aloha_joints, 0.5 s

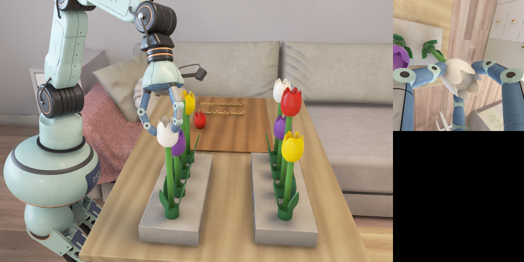R joints 39 8 87 -13 54 78, 401 -392 294, 15 -47 -87, -37 -84 39, 43, tips 0 -28 146, 25 15 145, -26 16 146. Torso joints 240. Base. Camera 533 -1145 665, -8 89 -45, 100 8 -1
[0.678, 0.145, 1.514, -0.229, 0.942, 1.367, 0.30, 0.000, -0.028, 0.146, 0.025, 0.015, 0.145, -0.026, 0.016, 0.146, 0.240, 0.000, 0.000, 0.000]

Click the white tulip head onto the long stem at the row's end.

[0.681, 0.149, 1.507, -0.224, 0.950, 1.361, 0.33, 0.000, -0.031, 0.146, 0.028, 0.017, 0.146, -0.029, 0.018, 0.146, 0.240, 0.000, 0.000, 0.000]
